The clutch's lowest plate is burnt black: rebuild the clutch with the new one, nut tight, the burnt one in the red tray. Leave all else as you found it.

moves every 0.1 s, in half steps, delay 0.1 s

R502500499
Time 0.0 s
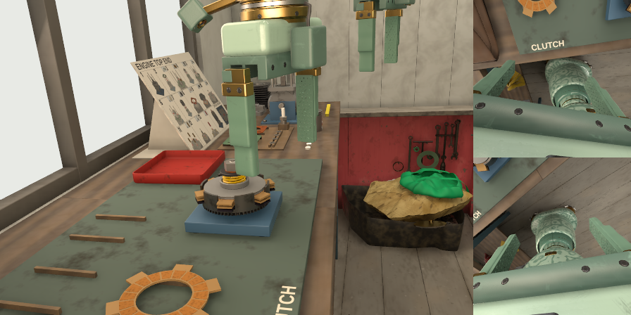C518 R555520414500600500559501581110e609461463 L511533351501600501558499581110e505474278

B501498499
L502498499 B503493497
B507485495
B511477493
B514470490
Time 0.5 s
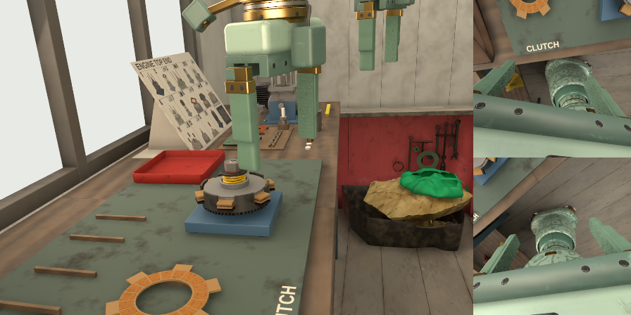C518 R558520421500600500560500580110e612461469 L512533358501600501559499580110e506474286

B516465487
B518460486
B520455485
B521452484
B522450482
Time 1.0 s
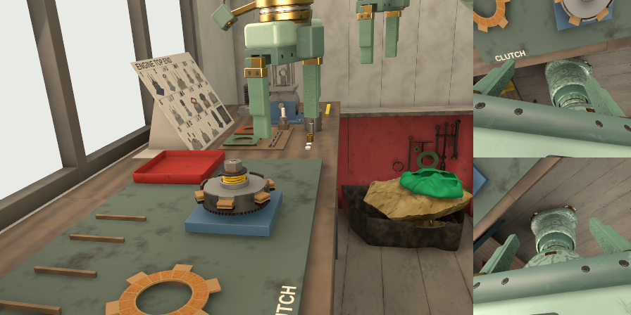C518 R568520449500600500565501576110e624461494 L519533389501600501564499577110e508474317

B523449482
B523450483
R500498500 B522452483
B520454484
B519456485
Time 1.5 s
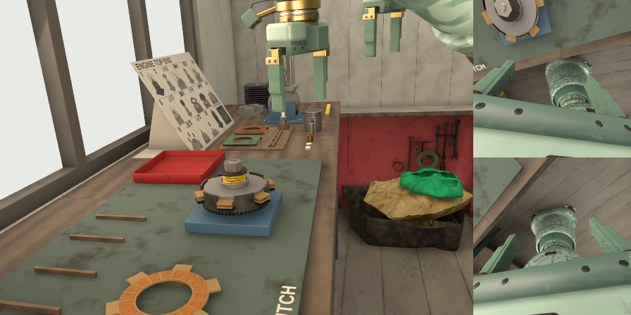C518 R581520482500600500569501572110e641461523 L528533425501600500569499573110e514474354

B517462487
B515468489
B512474491
B508481493
B505488496
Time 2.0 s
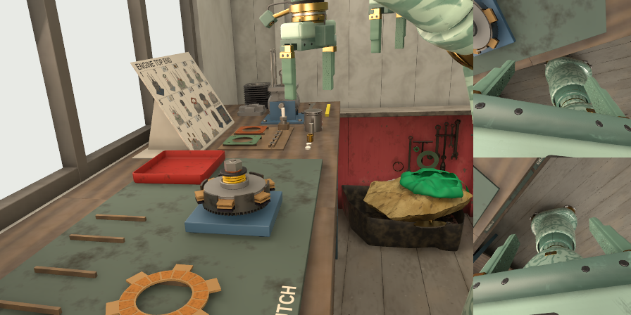C518 R591520502499600499572501569110e652461540 L536533447501600500572499570110e518474376

hold
hold
hold
hold
hold
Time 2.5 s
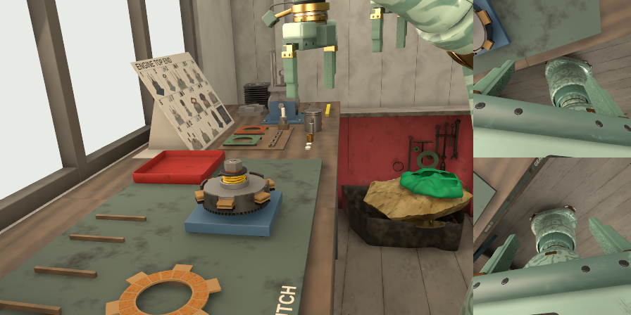C518 R592520503500600500572501569110e653461541 L536533448501600500572499570110e519474377

hold
hold
E503500
E519498
E548494
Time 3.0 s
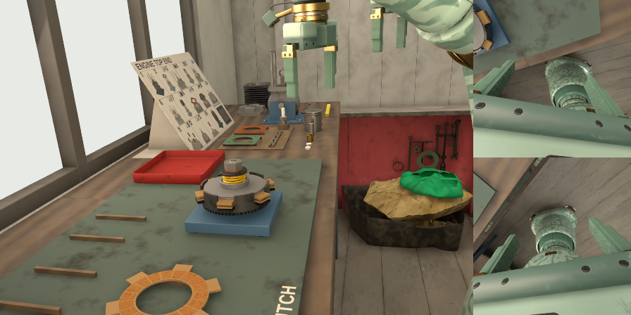C518 R592520503500600500572501569110e653461541 L536533448501600500572499570110e519474377

E582490
E611487
E629485
E631485
E619486
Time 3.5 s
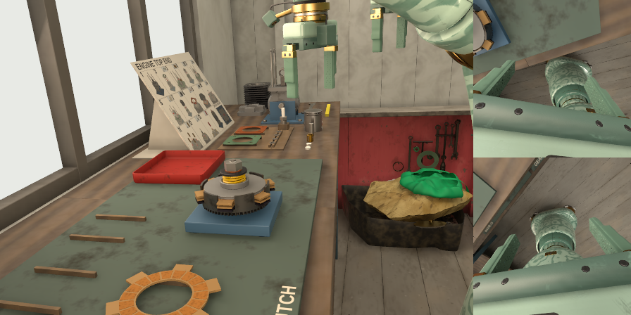C518 R592520503500600500572501569110e653461541 L536533448501600500572499570110e519474377

E594489
E559493
hold
hold
hold
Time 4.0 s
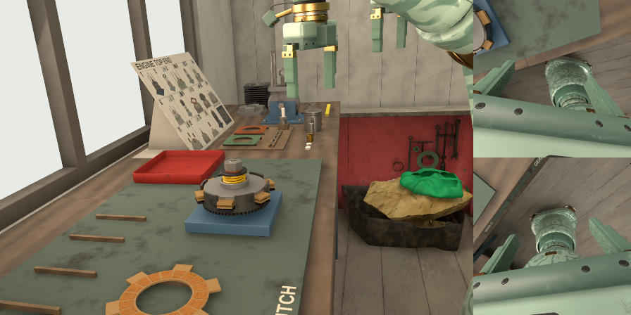C518 R592520503500600500572501569110e653461541 L536533448501600500572499570110e519474377

hold
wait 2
L492500491499506502500
L483500480499512502500e496524480
L467500465500520500500e493548467
L453500455498530499500e494560450
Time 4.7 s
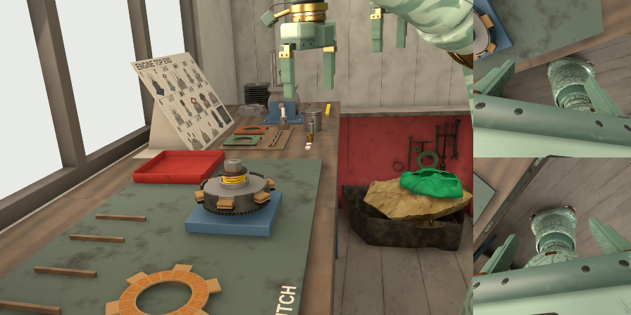C518 R592520503499600500572501569110e653461541 L534533445500600500576500565110e518479373

L447502447498534499500e501558446
L446502444499536502500
L446500444499536502500
L446502444498536499500
L445502446498536499500
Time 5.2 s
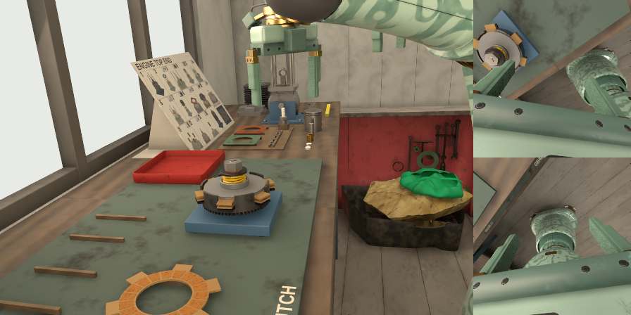C518 R592520503499600500572501569110e653461541 L519533431500600500593500537110e520493358

L445500446498536501500
L446500444498536501500
L446502444500536500500
L447502447500534500500
L450502450498532501500
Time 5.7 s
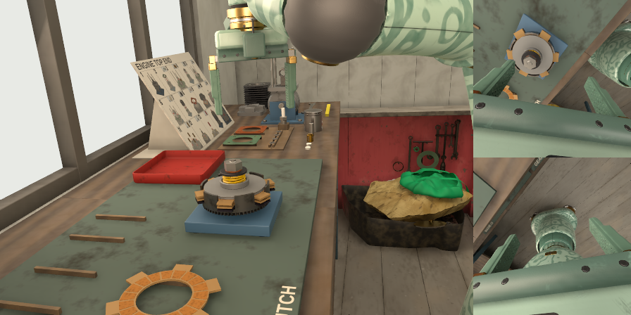C518 R592520503499600500572501569110e653461541 L504534417501600501600499504110e525502349

L463500462498524501500
L476500476499516502500
L487500488499508502500
hold
hold
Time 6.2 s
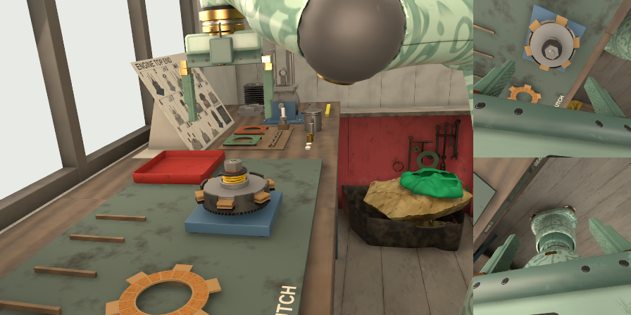C518 R592520503500600500572501569110e653461541 L496534409500600500599500487110e526504348

L502498501
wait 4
L502498501
hold
hold
hold
L501498498501546498487
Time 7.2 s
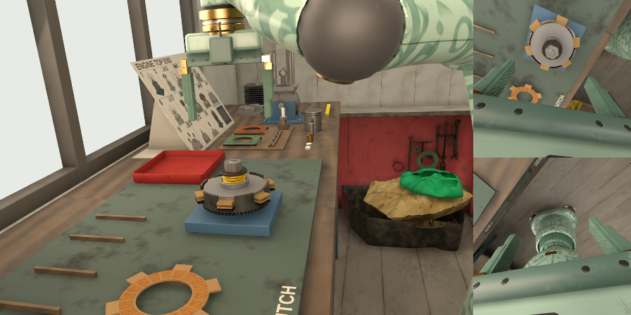C518 R592520503500600500572501569110e653461541 L496534410500600500599500488110e526504348

L501498498499590498473
L500498500499604498500
L502500501501604498487
L502500499501606498500
L501500498500598500497
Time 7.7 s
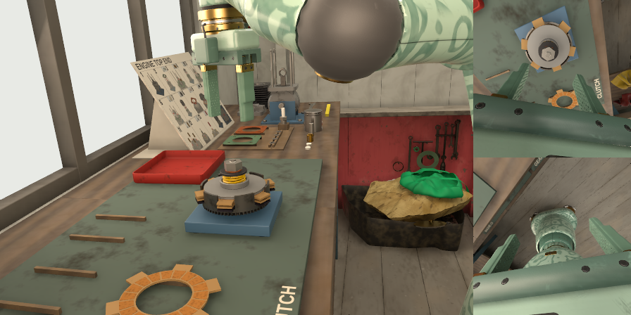C518 R592520503500600500572501569110e653461541 L497534409501600500549499413070e526503348

L499506502500568500500
L501514502500538500494
L501524504500526500500
L501530504500528500494
L500532506500530500500
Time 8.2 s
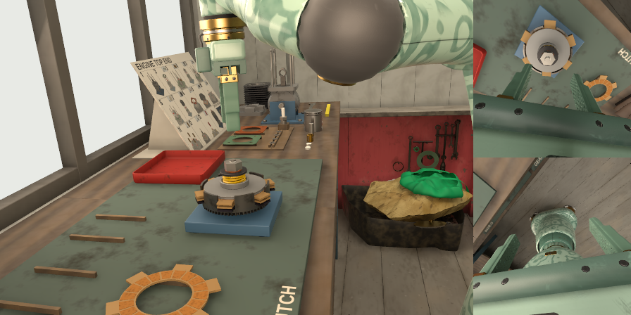C518 R592520503500600500572501569110e653461541 L496538410500600499510499401055e526504348

L500534506500532500494
L500534506500532500500
L503532505501530498497
L503524505502526499500
L501518502502518501500
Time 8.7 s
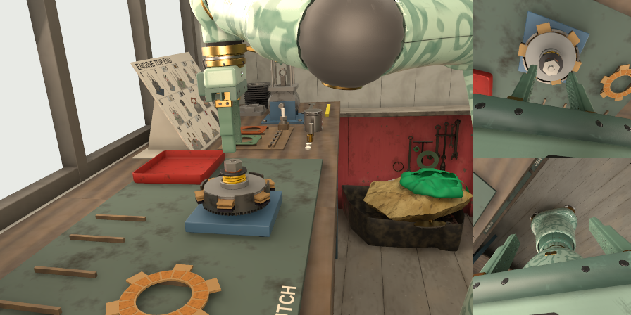C518 R592520503500600500572501569110e653461541 L496548412501600500479500402046e526505347

L500508500500510500500
L500502500
hold
hold
L501504498501498502500
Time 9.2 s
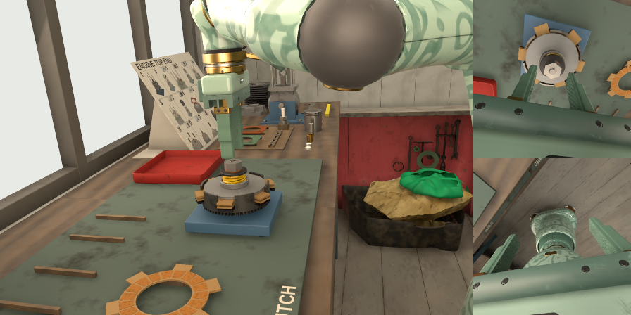C518 R592520503500600500572501569110e653461541 L496549413501600500474500403046e526505347

L501510498
L501520498502500501500
L501524498
L501520498
L502514501
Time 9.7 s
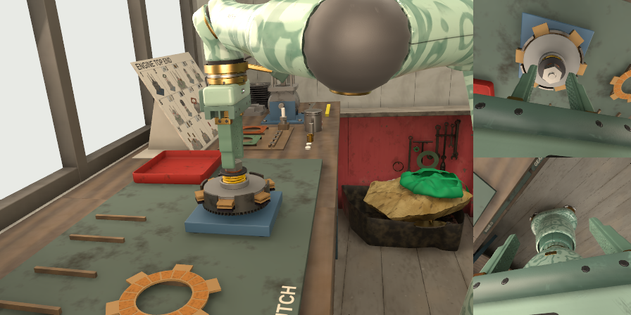C518 R592520503500600500572501569110e653461541 L496554412500600501475501403046e527506346

hold
hold
hold
L500500500500498500460
L500500500500498500460
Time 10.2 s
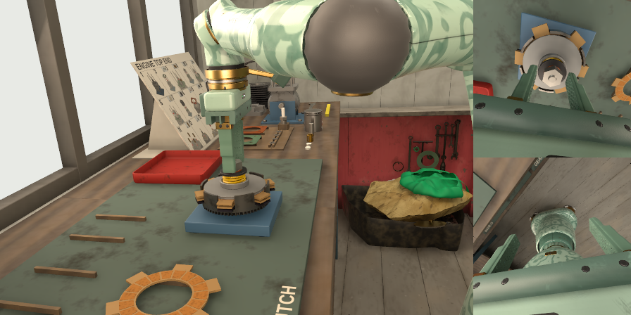C518 R592520503500600500572501569110e653461541 L496555413500600501475501403028e527506346

L501498498500500500472
hold
hold
hold
L502498501500454500500
L502498501502414501500
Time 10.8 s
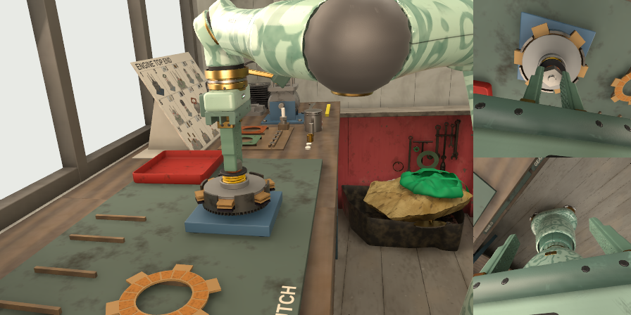C518 R592520503500600500572501569110e653461541 L496555412500600501488501401026e527506346

L502498501502434501500
hold
hold
hold
L502498501502456501500
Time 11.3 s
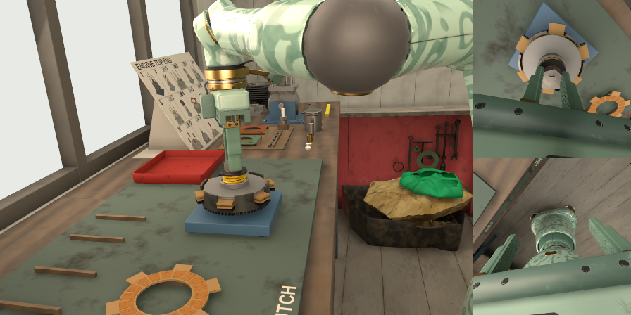C518 R592520503500600500572501569110e653461541 L496555412500600501517501401026e527506346

L502498501502414501500
L501498498501400502500
L501498498501398502500
L502498499501398502500
L502498499501398502500
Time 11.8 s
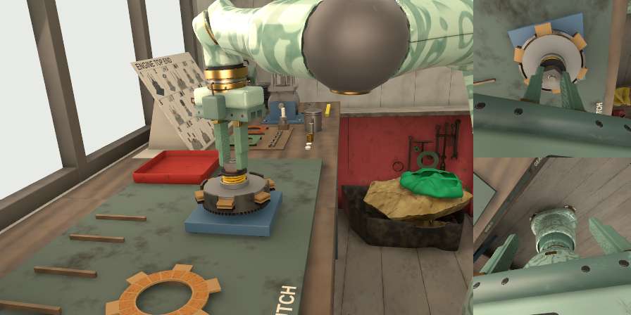C518 R592520503500600500572501569110e653461541 L496555413500600501587500451026e527506347

L502498499501396502500
L502498499501398502500
L502498499499398502500
L503498497499398502500
L503498497499398502500
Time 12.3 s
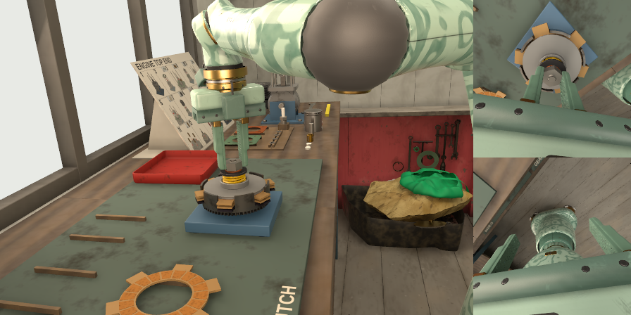C518 R591520503500600500572501569110e653461541 L496555413500600501589499545026e527506346

L505498497499398502500
L505498497499396502500
L504498499499396502500
L504498499499398502500
L504498499499398502500
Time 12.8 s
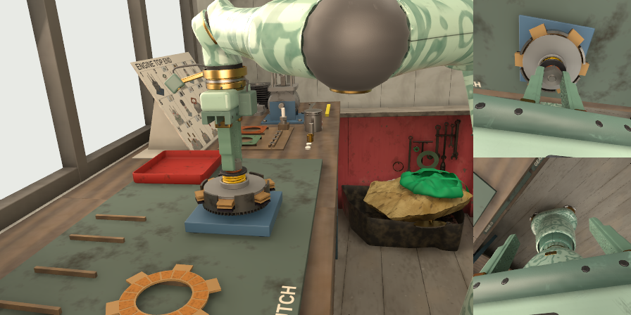C518 R591520503500600500572501569110e653461541 L496555413500600501514499599026e527506346

L504498499500398500500
L506498500500398500500
L506498500499396502500
L506498500499406502500
L504498501502440501500
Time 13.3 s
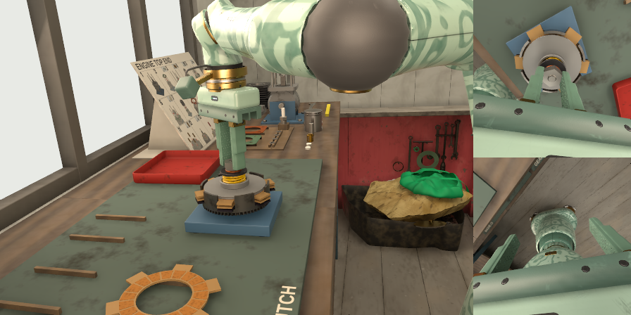C518 R591520503500600500572501569110e653461541 L496555412500600501428500569026e527506346

L504498501502478501500
hold
hold
L504498501500502500512
hold
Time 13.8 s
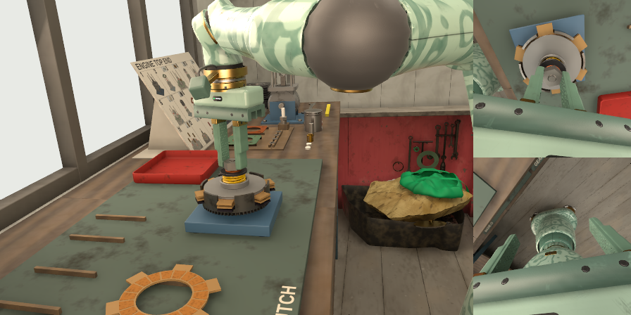C518 R592520503500600500572501569110e653461541 L496555412500600501421500561028e527506346

hold
hold
L501500498502508501500
L502500501500544500500
L502498501500584500500
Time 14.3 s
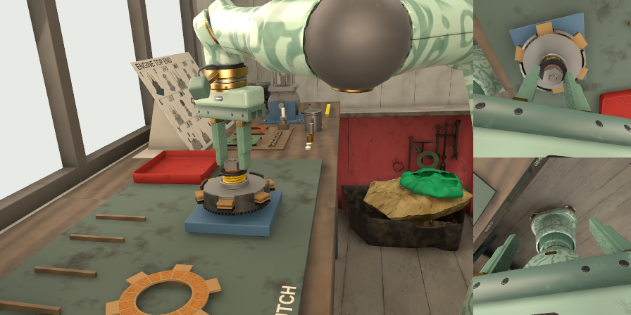C518 R592520503500600500572501569110e653461541 L496555412500600501431499572038e527506346

L500498500500604500500
L501500498500606500500
L502500499498608499500
L502498501498608499500
L500498500500606500500
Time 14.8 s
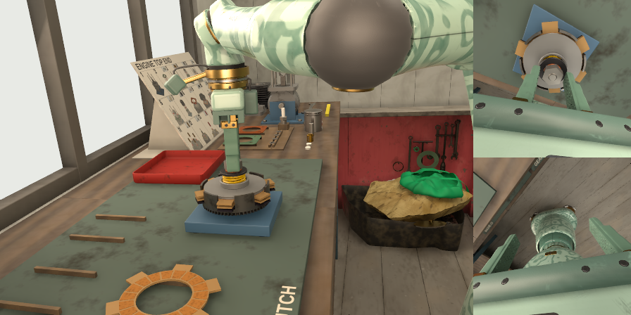C518 R592520503500600500572501569110e653461541 L496555413500600501523499597038e527505346

L500500500501604498500
L500498500498606499500
L500498500498608499500
L502500499500606500500
L502500499500606500500
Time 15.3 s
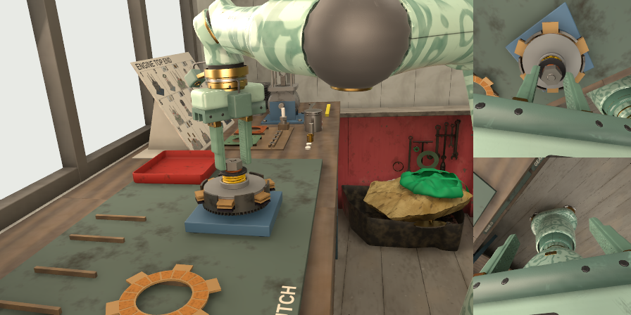C518 R592520503500600500572501569110e653461541 L496555413500600501595500533038e527505346

L500498500500606500500
L500498500498606499500
L500500500498606499500
L502500501500606500500
L502498499500608500500
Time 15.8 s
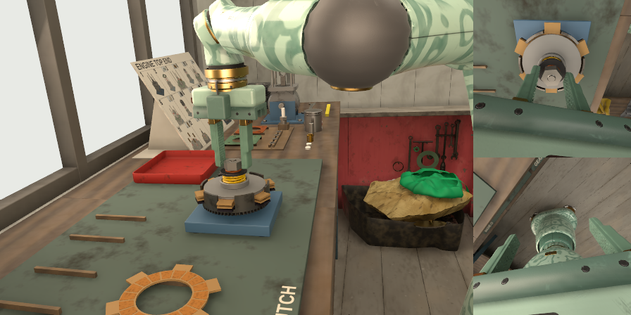C518 R592520503500600500572501569110e653461541 L496555413500600501579501438038e527505346

L501498498500608500500
L500498500500606500500
L500500500498606499500
L501500498498608499500
L501498498501606498500
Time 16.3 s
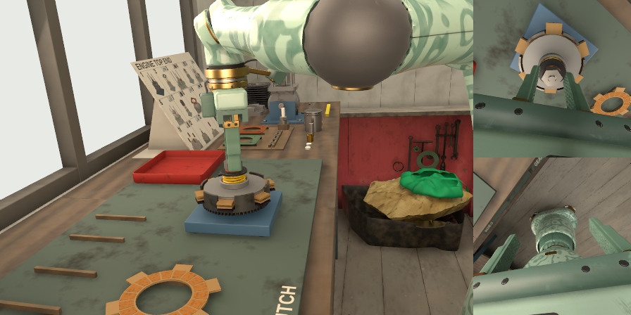C518 R592520503500600500572501569110e653461541 L496555413500600501489501401038e527505346

L502498501501606498500
L502500501500608500500
L500500500500606500500
L501498498500598500500
L501498498500562500500
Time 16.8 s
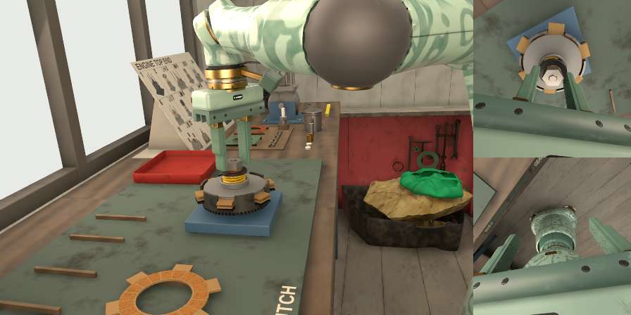C518 R592520503500600500572501569110e653461541 L496555413500600501411501454038e527505346

L500498500500522500500
hold
L502500501500498500462
L502500499500498500500
hold
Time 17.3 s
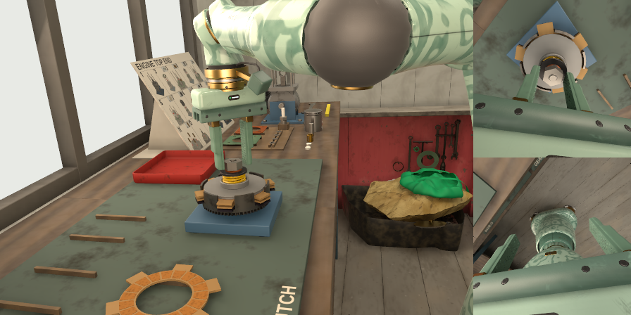C518 R592520503500600500572501569110e653461541 L496555413500600501407500463026e527505346

hold
L504498499500492500500
L504498499500456500500
L504498499500416500500
L504498499502396501500
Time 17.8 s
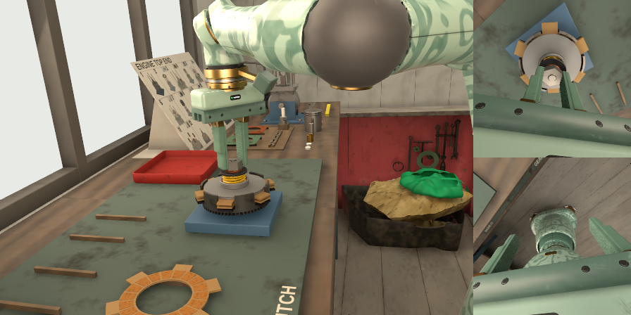C518 R592520503500600500572501569110e653461541 L496555413500600501424501435026e527505346

L504498499502392501500
L504498499500392500500
L504498499500392500500
L504498499502392501500
L504498499499392502500
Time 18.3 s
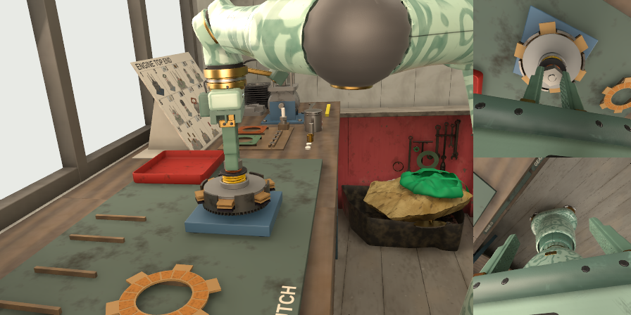C518 R592520503500600500572501569110e653461541 L496555413500600501514501401026e527505346

L504498499499392502500
L504498499502390501500
L504498499500390500500
L504498499500392500500
L504498501501394502500e502502501
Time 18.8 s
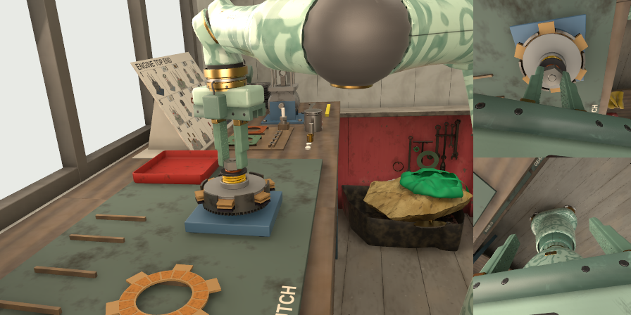C518 R592520503500600500572501569110e653461541 L496555413501600501591500459026e527505346

L504498501501394502500
L504498501502392501500
L504498499502392501500
L502498499501392502500
L502498501501392502500
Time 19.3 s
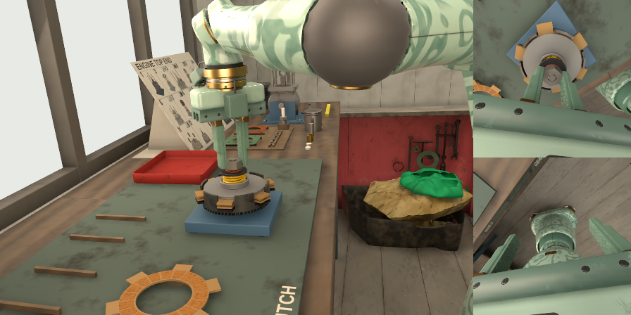C518 R592520503500600500572501569110e653462541 L496555413501600501583499555026e527505346

L502498501499392502500
L502498501499392502500
L502498499501392502500
L502498499499394502500
L502498499499394502500
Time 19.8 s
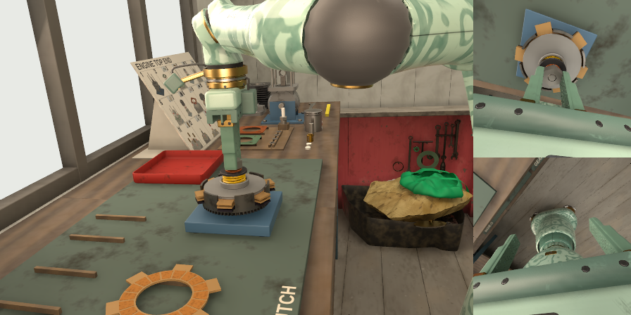C518 R592520503500600500572501569110e653462541 L496555413501600501499499600026e527505346

L502498501499390502500
L502498501499392502500e502500501
L502498499499400502500e502500501
L502498499499438502500
L502498499499478502500
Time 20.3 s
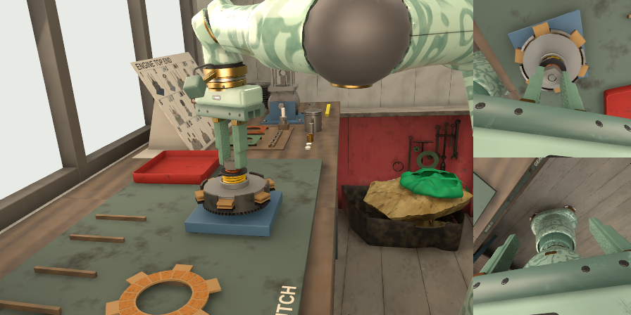C518 R592520503500600500572501569110e653462541 L496555413501600502423500563026e527505346

hold
hold
L502498499499500502512
hold
hold
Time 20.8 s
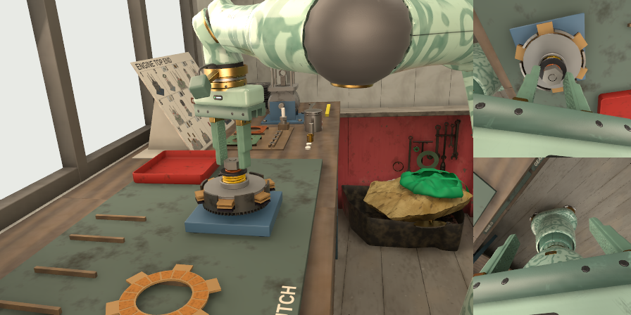C518 R592520503500600500572501569110e653462541 L496555412500600501421499562038e528505346

hold
L500500500500524500500
L502500501500566500500
L502498501500596500500
L500498500498604499500
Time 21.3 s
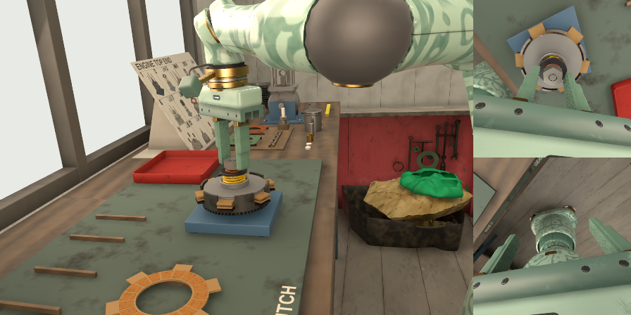C518 R592520503500600500572501569110e653462541 L496555413500600502454499589038e528504346

L500498500498606499500
L500500500501608498500
L502500499501606498500
L502500499498606499500
L501498498498608499500
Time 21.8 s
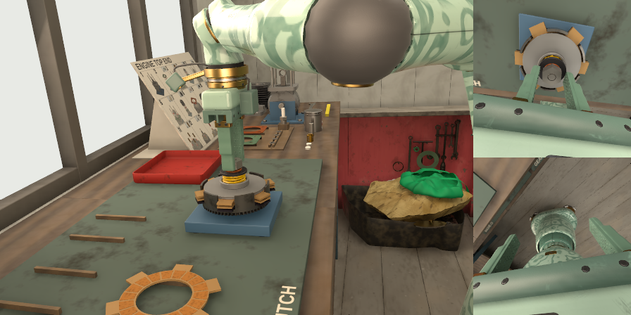C518 R592520503500600500572501569110e653462541 L496555413500600501550499587038e527505346

L500498500500608500500
L500498500500604500500
L501500498500606500500
L502500501500606500500
L502500501500608500500
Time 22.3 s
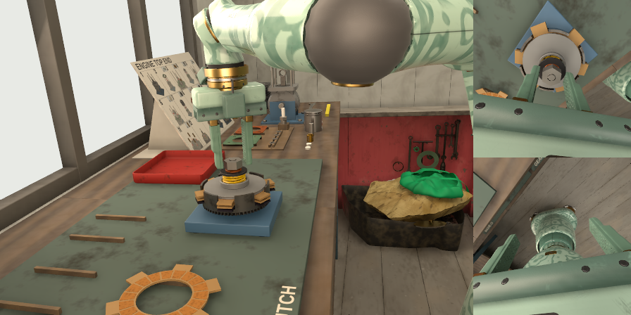C518 R592520503500600500572501569110e653462541 L496555413500600502600500504038e528504346

L501498498498606499500
L501498498498606499500
L500500500500608500500
L500500500500608500500
L502498501500606500500
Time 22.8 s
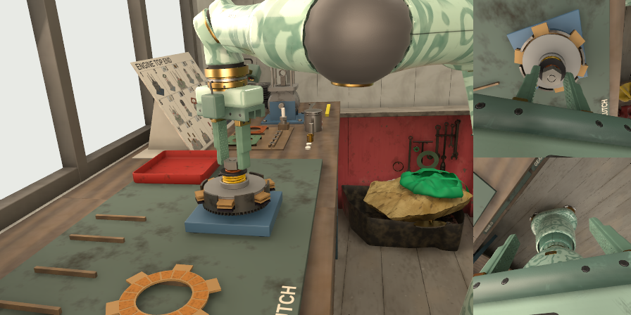C518 R592520503500600500572501569110e653462541 L496555413500600501556501417038e527504346

L502498501500606500500
L501498498500606500500
L501498498498606499500
L502500501498606499500
L502500501501606498500
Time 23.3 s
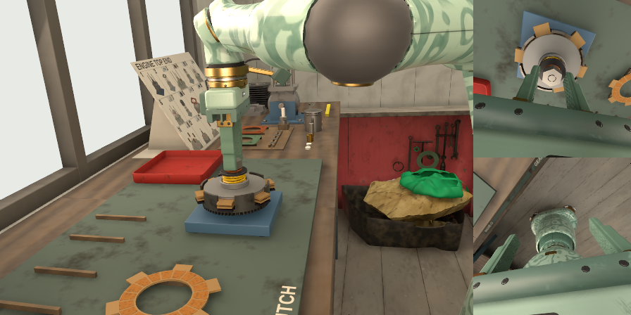C518 R592520503500600500572501569110e653462541 L496555413500600501470501405038e527504346

L501498498501606498500
L501498498500606500500
L500500500500582500500
L500500500500540500500
hold
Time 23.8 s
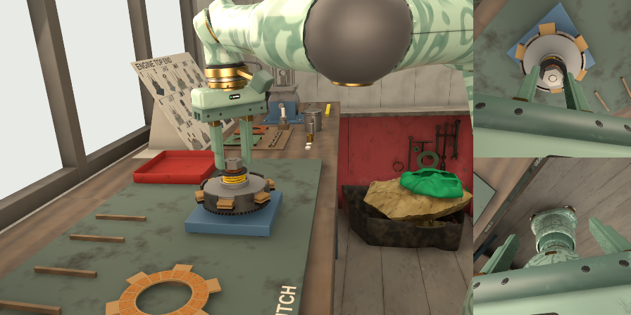C518 R592520503500600500572501569110e653462541 L496555413500600501407501462038e527504346

hold
L502498501500500500462
hold
hold
hold
L502498501500476500500
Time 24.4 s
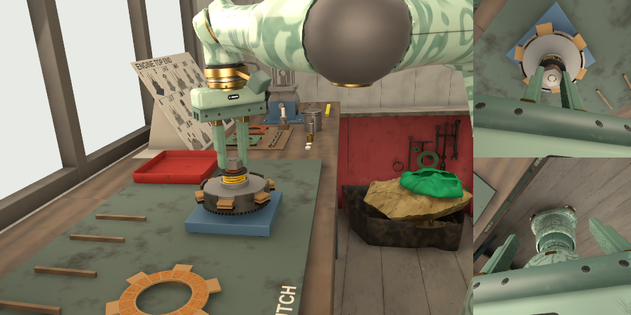C518 R592520503500600500572501569110e653462541 L496555412500600501407501463026e527504346

L502498501502432501500
L502498501502402501500
L502498501502394501500
L502498501502394501500
L502498501501394502500
